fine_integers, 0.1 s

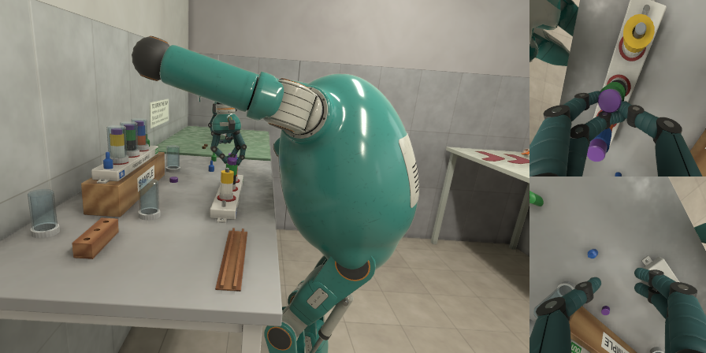R 482 -120 151, 0 0 -100, -99 17 0, 46, tips 0 -32 145, 12 31 147, -12 31 146. L 323 76 127, -11 1 -99, 73 68 -8, 3, tips 0 8 141, 12 -29 148, -12 4 139. Base. Camera -241 977 386, 41 -87 -28, -89 -45 7
48213,-12034,15145,20235,-24001,-28,4619,0,-3212,14547,1152,3116,14688,-1152,3119,14622,32342,7555,12651,-12161,-27784,560,310,0,804,14115,1152,-2860,14817,-1151,429,13855,0,0,0

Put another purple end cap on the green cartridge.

48205,-12027,15114,20233,-23996,-34,4608,0,-3239,14552,1151,3105,14695,-1151,3067,14613,32360,7543,12631,-12162,-27814,530,0,0,-496,13365,1152,-810,14167,-1151,829,13605,-12,8,1
